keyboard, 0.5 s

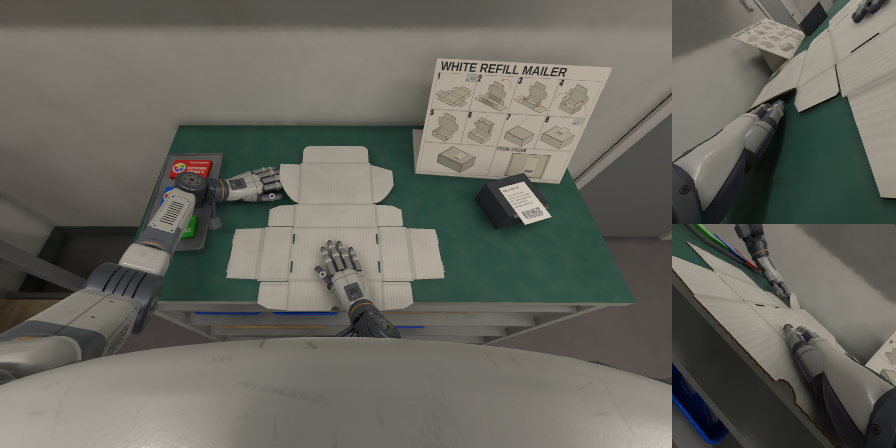R 6 739 245, -14 92 36, -31 -39 87, 32, tips 55 104 74, 27 146 94, 4 156 98, -18 147 94, -40 123 84. L -212 725 502, 27 93 24, -86 34 -38, 29, tips 55 -104 74, 27 -143 97, 4 -153 102, -18 -145 97, -40 -123 85. Base. Head 0 60. Camera 1486, 0 86 50, 100 0 0

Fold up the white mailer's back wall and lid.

R> x16 index 0 -1 2 middle 0 -3 2 ring -1 -2 2 little 1 0 0 L> d58 r5 w7 k2 e5 l2
